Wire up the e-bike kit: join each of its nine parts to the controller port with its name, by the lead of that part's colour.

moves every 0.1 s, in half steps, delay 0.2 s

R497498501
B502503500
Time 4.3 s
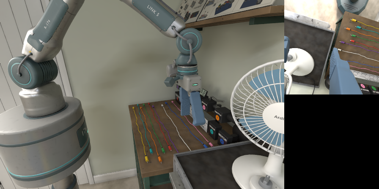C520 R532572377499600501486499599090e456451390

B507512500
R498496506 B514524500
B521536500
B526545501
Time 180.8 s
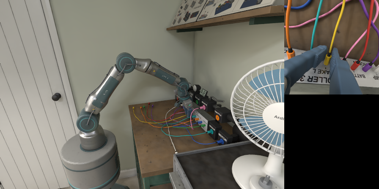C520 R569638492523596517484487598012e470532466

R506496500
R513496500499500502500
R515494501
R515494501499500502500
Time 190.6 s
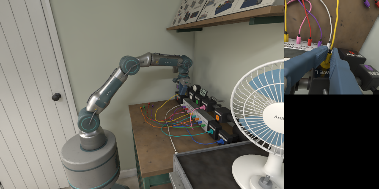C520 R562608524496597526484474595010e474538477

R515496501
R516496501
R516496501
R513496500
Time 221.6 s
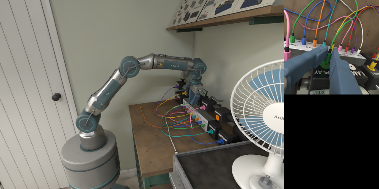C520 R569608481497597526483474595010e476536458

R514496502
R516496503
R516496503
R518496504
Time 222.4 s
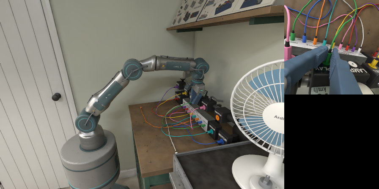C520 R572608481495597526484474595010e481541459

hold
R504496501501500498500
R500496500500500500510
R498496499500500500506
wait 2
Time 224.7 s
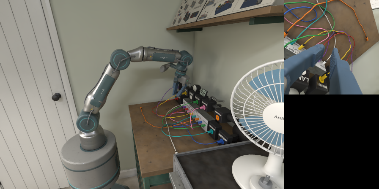C520 R542598498480595522433470567019e463526465

R405522585504450506500
R405520585503450505500
R403522584503450505500
R405526580503450505500
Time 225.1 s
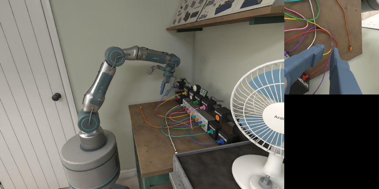C520 R525602514471594516416467542019e455523472

R407538573501454504500
R409552565501460504500
R416572551501470504500
R428586533501478503500
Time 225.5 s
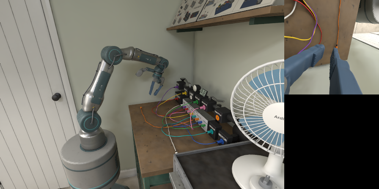C520 R503609533464593504407464505019e449522481

R444586516501488503500
R459576503
R474556496
R484536497
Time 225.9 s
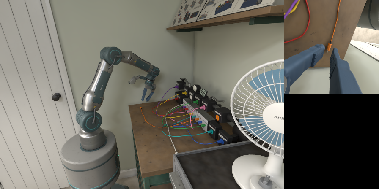C520 R488626541462592497408462489019e447524488

R492516498
hold
hold
R499496497
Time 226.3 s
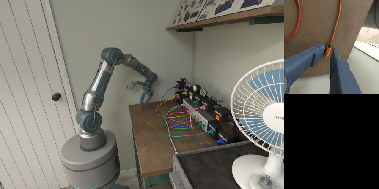C520 R484635541462592497408462489019e448525490

hold
hold
R499496496
hold
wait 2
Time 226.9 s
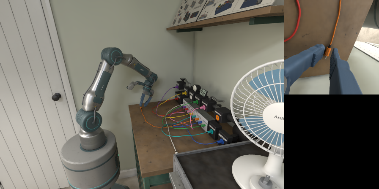C520 R484635541462592497408462489019e448525490

R492512498500502500500
R486526498500504500500
R484530497500506500500
R486526498502506501495
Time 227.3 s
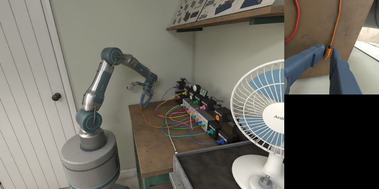C520 R483637540462592498408462490019e448525490

R490520499
R494514498
R496506499
hold
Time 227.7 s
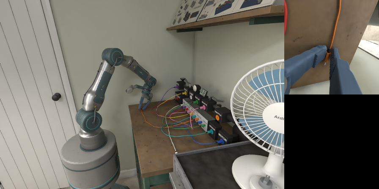C520 R481642540461592499408461493014e449526491

R496504499500500500495
hold
hold
hold
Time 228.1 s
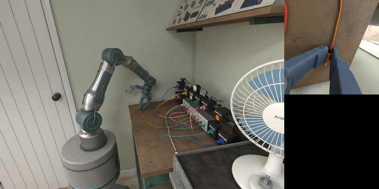C520 R481643541462592499408462493011e449526491

R497502497500500500497
hold
hold
R497486497
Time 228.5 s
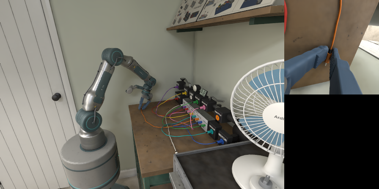C520 R481643541462593499408462493011e449526491

R497468491
R497448463500502500500
R495440431500504500500
R494442401500506500500
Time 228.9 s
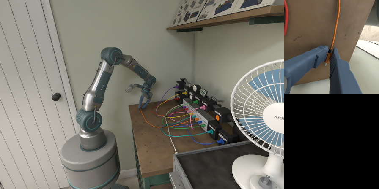C520 R481639539462592499408462493011e448524490

R494450382500508500500
R498454375501510498500
R505454375499512497500
R515454377498514499500
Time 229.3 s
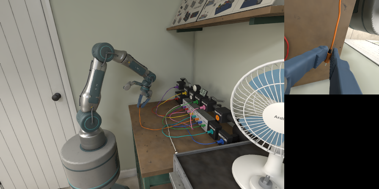C520 R480629522462593501408462496011e439517476

R527454378498516499500
R541454381496518499500
R550456386497518497500
R559456391497520497500
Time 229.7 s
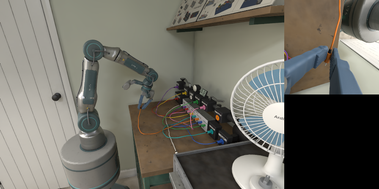C520 R483620497464593506407463506011e430512463

R564456393497522497500
R570458394497524497500
R576462396497528497500
R583466401497534497500
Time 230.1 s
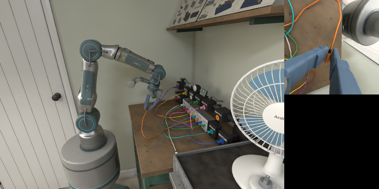C520 R496610471467594512409465522011e430512457

R589470407495540496500
R599476416496546494500
R605482423494552494500
R613488430494560494500
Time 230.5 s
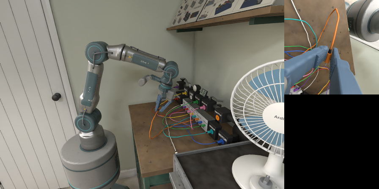C520 R512604453472594518415467542011e440515451

R619492438494566494500
R620496440494568494500
R622498443494566494500
R622500449494562494500
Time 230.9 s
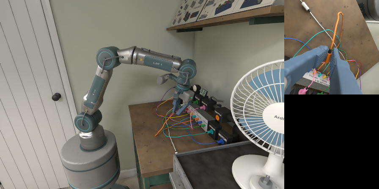C520 R538601437485596524444472578011e455522443

R621506457493554496500
R608518478495536496500
R587528499497518497500
R558528508
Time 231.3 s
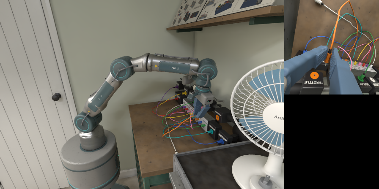C520 R560601427495597524476476594011e472534437

R533524509
R513514504
R503504503
hold
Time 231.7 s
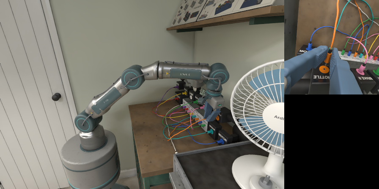C520 R574608427498597523484477596011e483545435

hold
hold
hold
R496498505
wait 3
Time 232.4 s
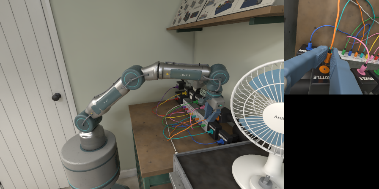C520 R574608427498597523483477596011e483546435

R503498503
R508496502
R508498502
R506498502
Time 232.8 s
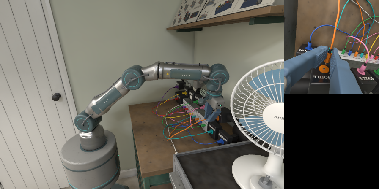C520 R575608427498597523483477596011e483546435

R507496504
R509496505500500500495
R509498505
R507498504
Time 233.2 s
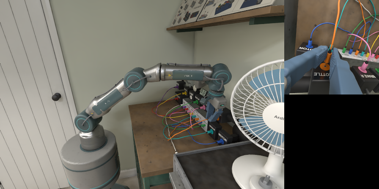C520 R577608427498597523484477596011e486549435

R507498504
R509496505
R511496504
R511496504
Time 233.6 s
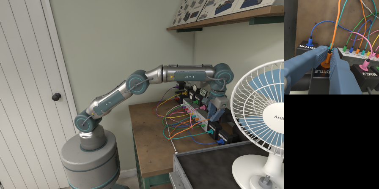C520 R579608428498597523484477596010e488552435

R513496504
R515496505
hold
hold
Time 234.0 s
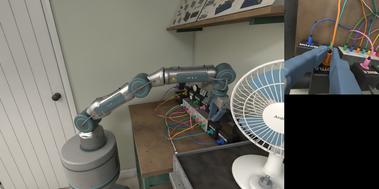C520 R581608428497597523484477596010e491557435

hold
R503498503
R499498502500500500510
R499496502500500500506
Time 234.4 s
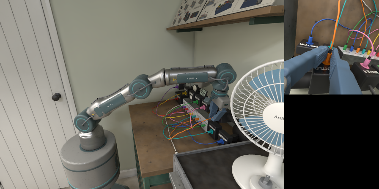C520 R581608428496597523484477596010e492558435

hold
R497498501
hold
R493496502
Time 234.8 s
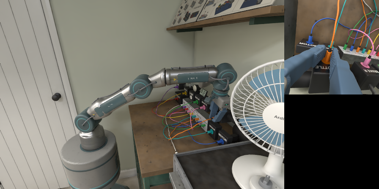C520 R582608428496597523484477596016e492558435

R494492504
R496480501
R495464496500502500500
R483446488502514501500
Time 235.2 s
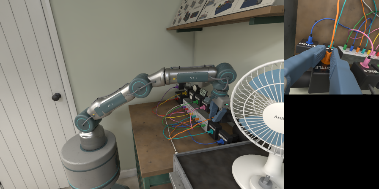C520 R581607429497597523484477596016e491557435

R468438483503528499500
R451450484504540499500
R442474485504548499500
R436496483504556499503
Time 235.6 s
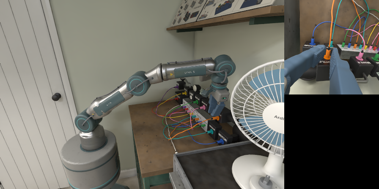C520 R578597425500597524497476597016e489553433

R425506480505560497500
R415512477505564497500
R411518475503566497500
R413524476503566497500
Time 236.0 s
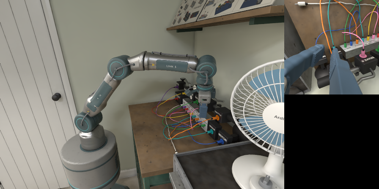C520 R566596422509596526531472591019e469532434

R412526474504564495500
R412524474504564495500
R410524473501564496500
R412530472501564496500
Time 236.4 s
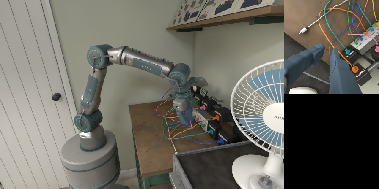C520 R545602416526594520572467561019e447518438

R419542472499564496500
R437564473499558496500
R466592481499548497500
R494604485501532498500
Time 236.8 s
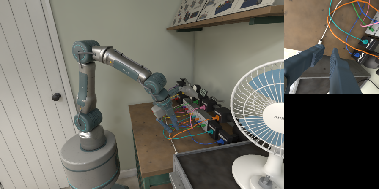C520 R528610410536593507591464521019e429512444

R515594492500514500500
R520568498
R516544501
R510524503498500499500
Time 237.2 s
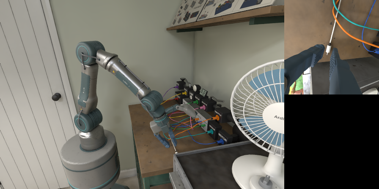C520 R528631407537593500593463502019e434514441

hold
hold
R497496501
hold
